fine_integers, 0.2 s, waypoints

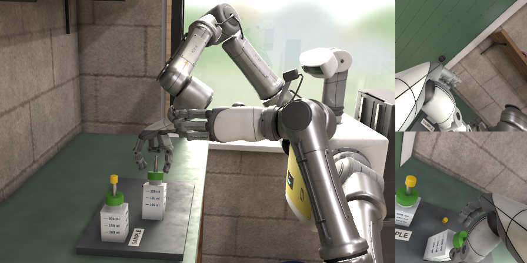R 535 0 1027, 0 0 -100, 87 -50 0, 53, tips 13 16 134, 26 85 136, 7 86 136, -11 43 72. L 432 243 1239, 32 -94 -14, -94 -34 9, 104, tips 9 10 133, 25 -112 135, 7 -113 135, -11 -113 131. Camera 552 1123 1466, -11 -95 -29, -99 11 3
53523,23,102712,-27166,-15724,-61,5349,1290,1594,13394,2553,8545,13551,694,8581,13565,-1073,4308,7160,43212,24271,123938,16044,-10358,12976,10370,877,987,13310,2493,-11248,13484,651,-11252,13532,-1136,-11320,13130

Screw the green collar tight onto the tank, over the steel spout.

53479,-632,102581,-26862,-15546,-516,5359,1247,1553,13391,2550,8535,13552,685,8524,13559,-1075,4307,7168,43220,24357,123917,16043,-10367,12983,10370,877,987,13310,2492,-11248,13484,651,-11251,13532,-1136,-11320,13130
